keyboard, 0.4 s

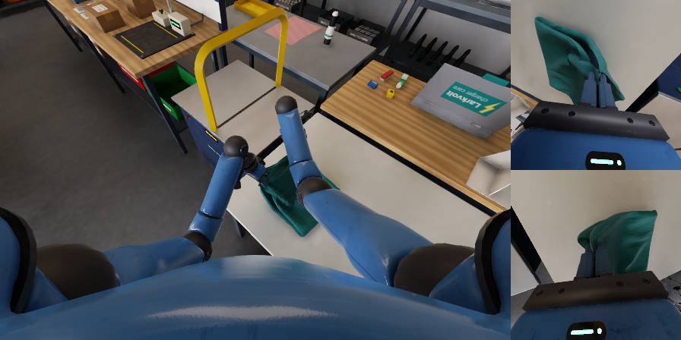R 180 686 495, 33 93 -17, 67 -35 -65, 7. L 33 685 342, 41 91 -7, -67 36 66, 7. Base. Head 0 60. Camera 815, 0 87 50, 100 0 0

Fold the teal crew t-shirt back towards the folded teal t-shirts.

R> r23 x5 L> r23 x2
